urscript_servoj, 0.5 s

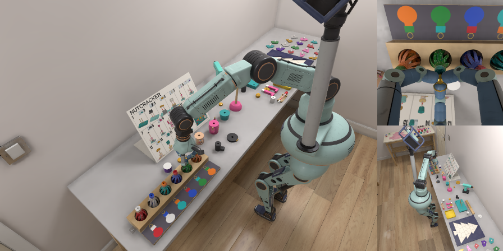R joints -61 53 61 -7 62 4, 298 573 106, 0 0 -100, 49 87 0, 8, tips 0 -12 132, 10 6 132, -10 6 132. Torso joints 282. Base. Camera -180 1039 970, 49 -52 -70, -76 -64 -6
servoj([-1.0716, 0.9191, 1.0728, -0.1298, 1.0887, 0.0704])
rq_move(241)
set_thumb([0.000, -0.012, 0.132])
set_index([0.010, 0.006, 0.132])
set_middle([-0.010, 0.006, 0.132])
set_torso([0.282])
set_base([0.000, 0.000, 0.0000])

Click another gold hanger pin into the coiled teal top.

servoj([-1.0696, 0.9344, 1.0743, -0.1310, 1.0718, 0.0706])
rq_move(255)
set_thumb([0.000, -0.005, 0.127])
set_index([0.000, 0.000, 0.125])
set_middle([0.000, 0.001, 0.125])
